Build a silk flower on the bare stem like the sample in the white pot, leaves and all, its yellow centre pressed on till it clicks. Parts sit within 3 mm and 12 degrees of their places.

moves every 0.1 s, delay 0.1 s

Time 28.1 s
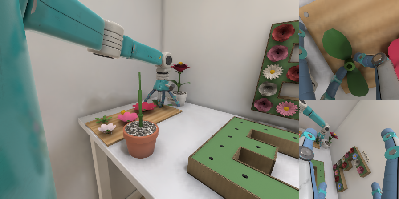C517 R601439248473507596596507527126t500427623i572500623m500572623r428500623e613496158 L517553406500600500463500407022t500520623i587500616m500485622r413500616e469485353 E552517

hold
hold
hold
hold
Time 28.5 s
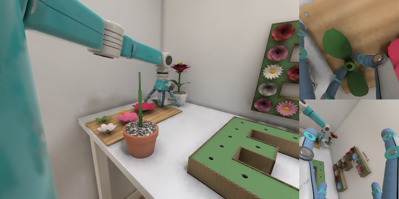C517 R601439248473507596596507527126t500427623i572500623m500572623r428500623e613496158 L517553406500600500463500407022t500520623i587500616m500485622r413500616e469485353 E552517

hold
hold
hold
hold
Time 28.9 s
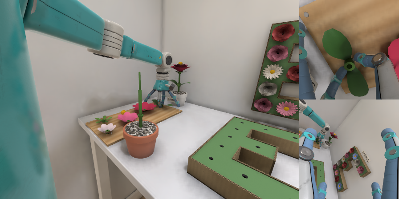C517 R601439248473507596596507527126t500427623i572500623m500572623r428500623e613496158 L517553406500600500463500407022t500520623i587500616m500485622r413500616e469485353 E552517

hold
hold
hold
hold
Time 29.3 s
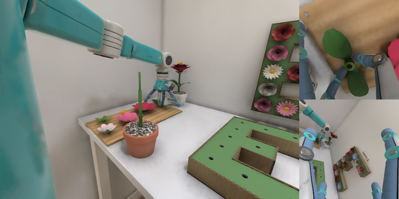C517 R601439248473507596596507527126t500427623i572500623m500572623r428500623e613496158 L517553406500600500463500407022t500520623i587500616m500485622r413500616e469485353 E552517

hold
hold
hold
hold
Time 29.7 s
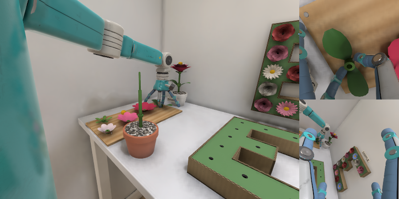C517 R601439248473507596596507527126t500427623i572500623m500572623r428500623e613496158 L517553406500600500463500407022t500520623i587500616m500485622r413500616e469485353 E552517

hold
L500498501
L500496501
L500493501
